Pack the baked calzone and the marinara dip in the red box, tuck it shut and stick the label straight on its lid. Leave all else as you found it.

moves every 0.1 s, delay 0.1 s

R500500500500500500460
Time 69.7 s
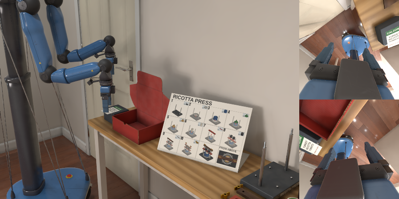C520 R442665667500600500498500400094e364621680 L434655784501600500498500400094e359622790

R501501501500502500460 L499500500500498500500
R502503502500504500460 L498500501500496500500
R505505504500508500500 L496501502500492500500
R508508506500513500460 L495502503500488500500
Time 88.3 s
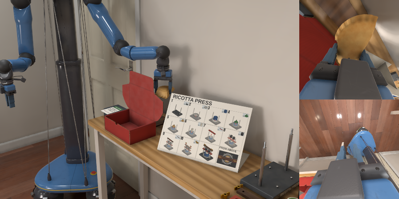C520 R302671692500600500431500573026e303622772 L518652695502600506597499476068e457598744

L505477474500518499500
L504478473500518499500
L504480473499518499500
L502482473499518498500
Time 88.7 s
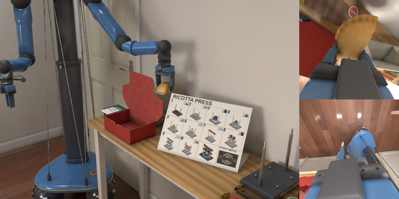C520 R302671692500600500431500573026e303622772 L521642683505600506586498449068e461589736

L500483474500518498500
L498485474500518499500
L495487474500518499500
L492490475500518499500
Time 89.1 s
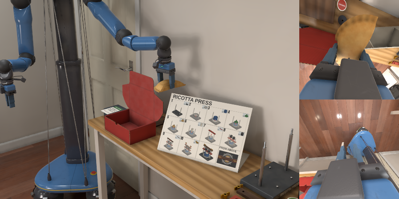C520 R302671692500600500431500573026e303622772 L521636671508600504569497427068e463579728

L489493477500518499500
L486496480500518499500
L483499482500517499500
L481502485500517499500
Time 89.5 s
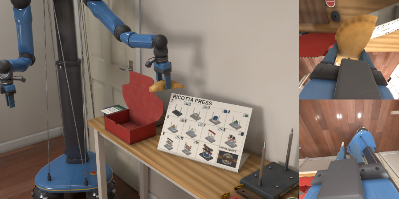C520 R302671692500600500431500573026e303622772 L516633659511599501543497410068e460573722

L479505488500518500500
L477508491500518500500
L476511494501518500500
L475514499501518500500
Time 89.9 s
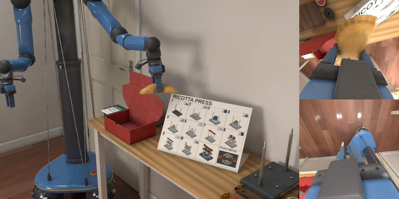C520 R302671692500600500431500573026e303622772 L508636654511599499520497402068e456577721

L475515502501518500500
L475518505501518501500
L476520508501518501500
L477522511501518500500
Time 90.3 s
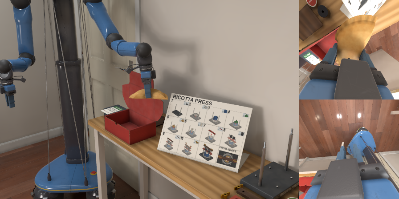C520 R302671692500600500431500573026e303622772 L497643654510599498492499400068e449587724

L476523513500518500500
L477525516500518501500
L478526518501518501500
L479526519501517501500
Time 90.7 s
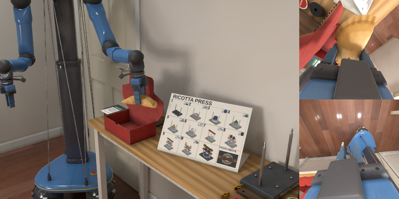C520 R302671692500600500431500573026e303622772 L486654660509600496464499407068e442598732

L479527520501517501500
L479528521501518501500
L479528521501518500500
L480527521500517500500
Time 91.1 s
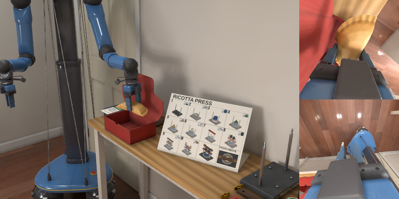C520 R302671692500600500431500573026e303622772 L477666669506600495440500420068e435607742

L483524519500515501500
L487518515500512501500
L491511510500508500500
L496505505500504500500
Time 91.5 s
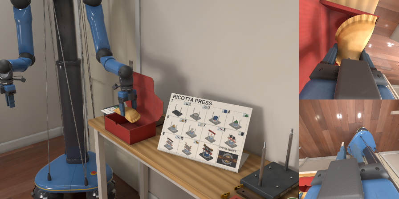C520 R302671692500600500431500573026e303622772 L469677677505600495423500436068e430613750

hold
hold
hold
L500503500
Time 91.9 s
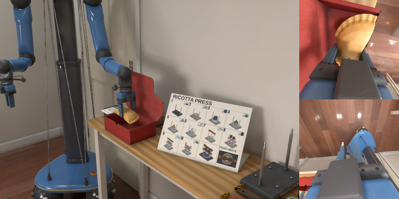C520 R302671692500600500431500573026e303622772 L468679678504600495421500439068e429614752

L500509500
L501517501
L501524501
L501529500
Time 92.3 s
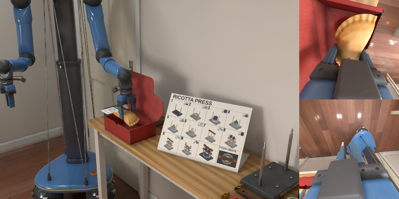C520 R302671692500600500431500573026e303622772 L468683678504600495421500439068e429613751

L501530500
L501529501
L500527501
L500522500
